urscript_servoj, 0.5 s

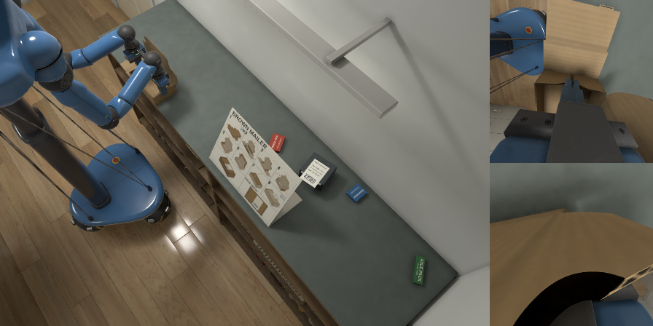R joints -18 6 101 0 -107 16, 449 -94 58, 0 0 -100, 4 -100 0, 8. L joints -16 4 103 0 -107 107, 442 114 57, 1 0 -100, 100 3 1, 2. Torso joints 788. Base. Camera 80 -1269 1574, 26 37 -89, 79 -61 -2
servoj([-0.3207, 0.1060, 1.7560, -0.0016, -1.8656, 0.2780]) # right
rq_move(233) # right
servoj([-0.2718, 0.0662, 1.8019, 0.0013, -1.8604, 1.8738]) # left
rq_move(249) # left
set_torso([0.788])
set_base([0.000, 0.000, 0.0000])

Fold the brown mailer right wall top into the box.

servoj([-0.3197, 0.1024, 1.6918, -0.0010, -1.7993, 0.2773]) # right
rq_move(237) # right
servoj([-0.2683, 0.0693, 1.7800, 0.0052, -1.8487, 1.8706]) # left
rq_move(236) # left
set_torso([0.787])
